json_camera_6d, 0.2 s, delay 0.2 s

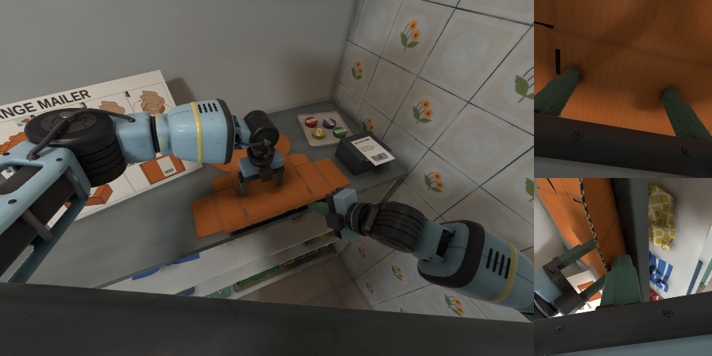R 126 77 542, -54 -6 84, 28 93 25, 0. L -15 27 613, 0 64 77, 93 -29 24, 98. Base. Head 4 50. Camera 504, 0 -64 -77
{"right": {"position": [0.126, 0.077, 0.542], "rotation": [0.791, -0.374, 0.485, 0.284, 0.925, 0.252], "gripper": 0.000}, "left": {"position": [-0.015, 0.027, 0.613], "rotation": [-0.378, -0.710, 0.594, 0.926, -0.291, 0.242], "gripper": 0.098}, "base": [0.000, 0.000, 0.000], "head": [0.067, 0.881]}

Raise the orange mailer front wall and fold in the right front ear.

{"right": {"position": [0.116, 0.048, 0.550], "rotation": [0.884, -0.262, 0.387, 0.241, 0.965, 0.101], "gripper": 0.000}, "left": {"position": [-0.016, 0.037, 0.623], "rotation": [-0.373, -0.709, 0.599, 0.928, -0.278, 0.248], "gripper": 0.099}, "base": [0.000, 0.000, 0.000], "head": [0.070, 0.882]}
